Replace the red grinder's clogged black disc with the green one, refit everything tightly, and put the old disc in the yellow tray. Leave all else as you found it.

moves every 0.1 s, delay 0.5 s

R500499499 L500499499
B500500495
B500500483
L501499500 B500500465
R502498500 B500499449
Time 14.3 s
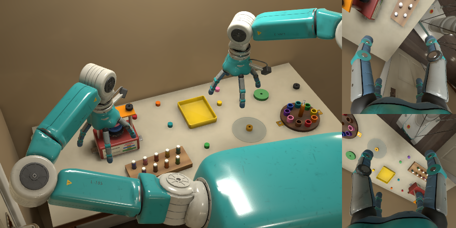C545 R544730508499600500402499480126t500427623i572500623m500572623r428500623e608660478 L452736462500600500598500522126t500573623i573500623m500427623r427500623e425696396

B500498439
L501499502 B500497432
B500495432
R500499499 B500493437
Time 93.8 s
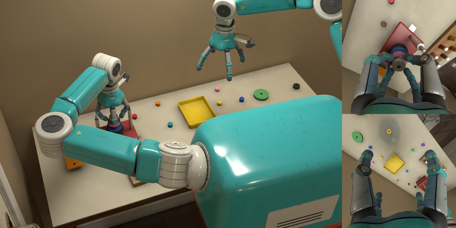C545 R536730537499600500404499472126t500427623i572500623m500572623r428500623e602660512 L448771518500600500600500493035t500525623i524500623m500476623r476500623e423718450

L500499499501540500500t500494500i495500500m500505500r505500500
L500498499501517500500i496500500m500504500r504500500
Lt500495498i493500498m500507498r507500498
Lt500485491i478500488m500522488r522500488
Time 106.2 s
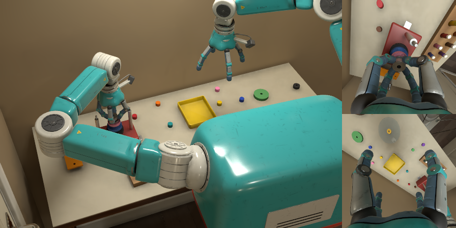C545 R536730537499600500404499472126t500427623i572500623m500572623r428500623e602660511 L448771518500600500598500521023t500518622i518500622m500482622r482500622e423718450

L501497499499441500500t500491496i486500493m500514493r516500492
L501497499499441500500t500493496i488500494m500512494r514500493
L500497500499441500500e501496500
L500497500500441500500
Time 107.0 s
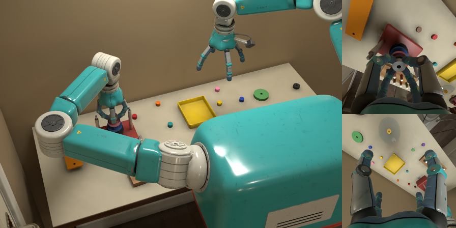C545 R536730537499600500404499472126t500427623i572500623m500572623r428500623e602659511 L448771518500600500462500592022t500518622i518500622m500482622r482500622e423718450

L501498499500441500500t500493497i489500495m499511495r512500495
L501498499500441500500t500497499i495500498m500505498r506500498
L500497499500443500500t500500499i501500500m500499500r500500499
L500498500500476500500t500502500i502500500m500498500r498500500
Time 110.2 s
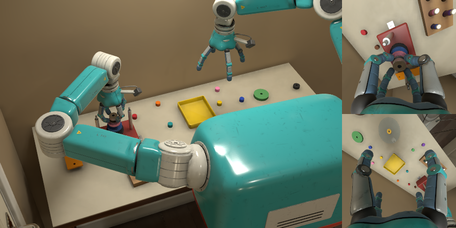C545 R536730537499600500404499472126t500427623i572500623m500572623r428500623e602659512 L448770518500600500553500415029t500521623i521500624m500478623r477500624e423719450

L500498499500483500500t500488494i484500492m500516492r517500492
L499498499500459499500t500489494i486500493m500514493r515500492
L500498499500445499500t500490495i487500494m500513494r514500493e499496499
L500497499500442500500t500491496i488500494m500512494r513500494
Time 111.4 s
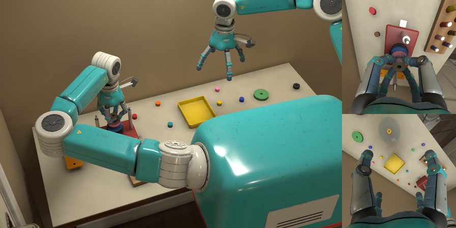C545 R536730537499600500404499472126t500427623i572500623m500572623r428500623e602660511 L448770518500600500600500498023t500518623i518500622m500482622r481500622e423718450

L501498499499441500500e500496501
L501498499500441500500
L501498500500441500500
L501498500500442500500
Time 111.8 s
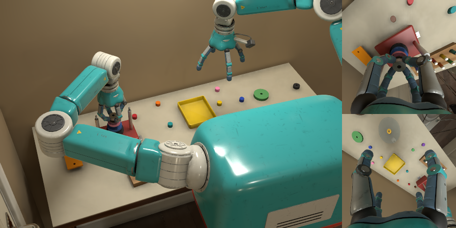C545 R536730537499600500404499472126t500427623i572500623m500572623r428500623e602660511 L448770518500600500565500576023t500518623i518500622m500482622r481500623e423718450

L501498500499442500500
L501498500500441500500
L501498500500441500500
L500498500500441500500t500492496i489501495r511501495
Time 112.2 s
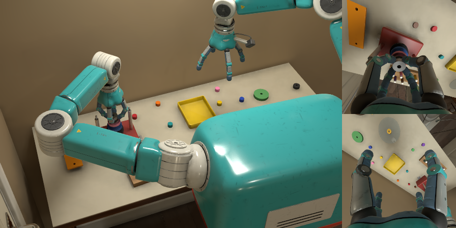C545 R536730537499600500404499472126t500427623i572500623m500572623r428500623e602659512 L448770518500600500483500599023t500518623i518500622m500482622r481500623e423717450

L500497500500441500500
Re500501500 L500497500500441500500e500495500
L500496500500441500500
L500495500500442500500
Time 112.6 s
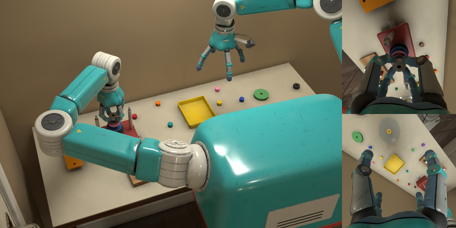C545 R536730537500600500404499472126t500427623i572500623m500572623r428500623e602659512 L448770518500600500409500541023t500518623i518500622m500482622r482500623e423717450

L500496500500459500500
L500497499500482500500
hold
hold
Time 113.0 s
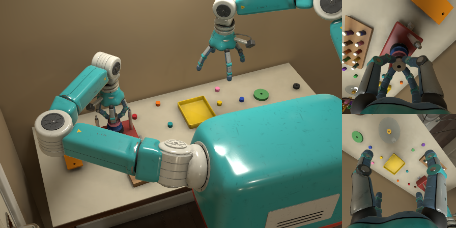C545 R536730537500600500404499472126t500427623i572500623m500572623r428500623e602659512 L448770518500600500406500466023t500518623i518500622m500482622r481500623e423716450

L500495499
L501490500
L503482502500502500500
L508476506500505500500
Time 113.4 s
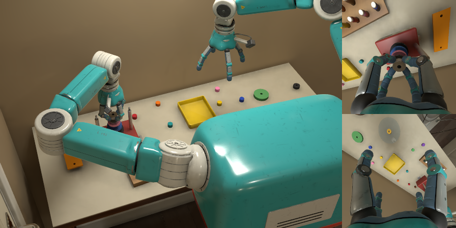C545 R536730537499600500404499472126t500427623i572500623m500572623r428500623e602659512 L448769518500600500432500426023t500518623i518500622m500482622r481500623e423716450

L521472517500512500500i489501495r511501494
L534475529500519500500i489501495m501511495r511501494
L542491536500529500500i489501495m501511495r512501494
L543511537500537500500i489501495m501511495r512501495
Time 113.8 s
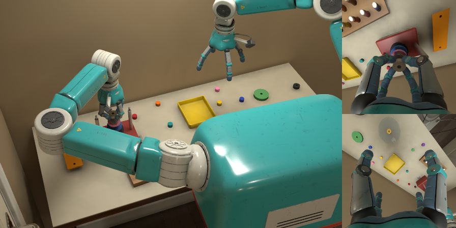C545 R536730537499600500404499472126t500427623i572500623m500572623r428500623e602659512 L448766518500600500431500427023t500518623i518500622m500482622r481500623e423714450

L539530532500544500500i489501495m501511495r512501495
L532543525501549500500i489501495m501511495r511501495
L523553518501549500500i489501495m501511495r512501495
L516557513501545500500i489501495m501511495r512501495
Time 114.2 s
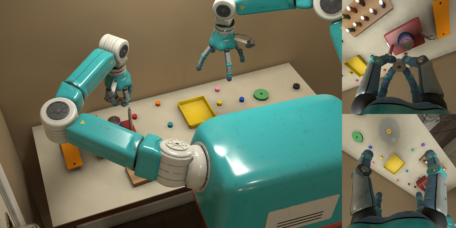C545 R536730537499600500404499472126t500427623i572500623m500572623r428500623e602659512 L459757528500600500417500444023t500518622i518500622m500482622r481500622e429714465

L510557508501537499500i490502495r512502495
L506551504501529499500i490502495r512502495
L503540501501520500500i490502495r512502495
L502527499501512500500i490502495r512502494
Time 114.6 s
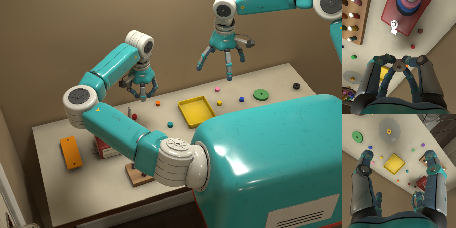C545 R536730537499600500404499472126t500427623i572500623m500572623r428500623e602659512 L474772541500600499400500508023t500518622i518500622m500482622r481500622e439724479

L501515499501505500500i490502495r512502494
L500509499t500494498i492501497m500508497r509501497
L500504500500500500500t500498499i497500499m500503499r503500499
L500502500t500501500i501500500m500499500r499500500
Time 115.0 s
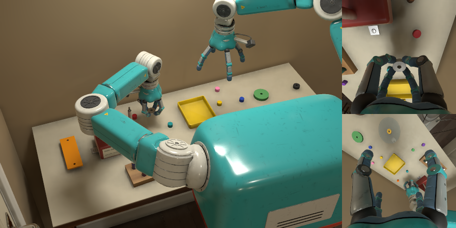C545 R536730537499600500404499472126t500427623i572500623m500572623r428500623e602659512 L478796544500600499417501556023t500518622i517500622m500482622r481500622e443735482

Lt500502500i502500500m500498500r498500500
Lt500503500i503500500m500497500r497500500
Lt500503500i503500500m500497500r497500500
L500499499i503500500
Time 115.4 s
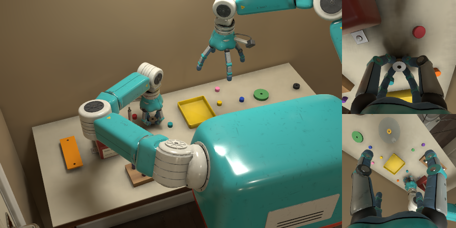C545 R536730537499600500404499472126t500427623i572500623m500572623r428500623e602659512 L478803544500600500421500562023t500518623i518500622m500482622r481500623e444738482

Lt500502500i503500500m500498500r499500500
L500498499m500498500
L500497499
L500494499t500501500
L501490499r499500500
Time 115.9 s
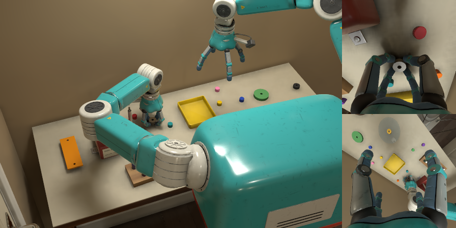C545 R536730537499600500404499472126t500427623i572500623m500572623r428500623e602659512 L478804544500600500421500562031t500522623i522500622m500478623r477500623e444738482

L501484499i501500500
L499476499
L496466496500502501500
L493457492500505500500
L486450488500510500500
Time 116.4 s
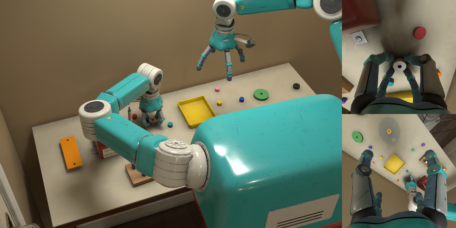C545 R536730537499600500404499472126t500427623i572500623m500572623r428500623e602659512 L478802544500600500421500562035t500524623i523500622m500476623r476500623e443738482

L481447483500515500500
L477447479500521500500
L475448477500527500500
L471451474500534500500
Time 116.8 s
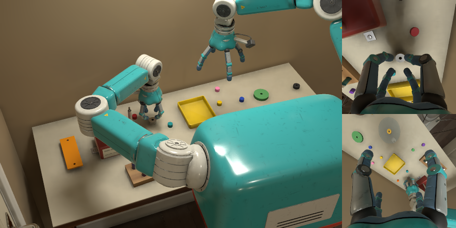C545 R536730537499600500404499472126t500427623i572500623m500572623r428500623e602659512 L476788543500600500423500564035t500524623i524500623m500476623r476500623e440731480

L469457472500538500500t500505500i505500500m500495500r495500500
L468472471500540500500t500513500i513500500m500486500r487500500
L471490473500539500500t500513500i513500500r487500500
L475515478500535500500
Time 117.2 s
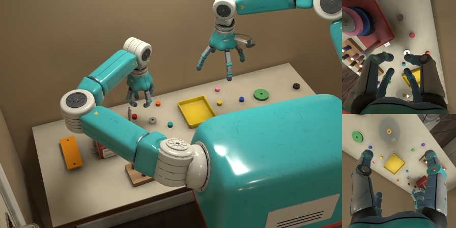C545 R536730537499600500404499472126t500427623i572500623m500572623r428500623e602659512 L467766535500600500446500584035t500524623i524500623m500476623r476500623e433719471

L482535484500530500500i505500500e492509479
L489545490500523500500e495512487
L495544495500517500500
L499534497500510500500
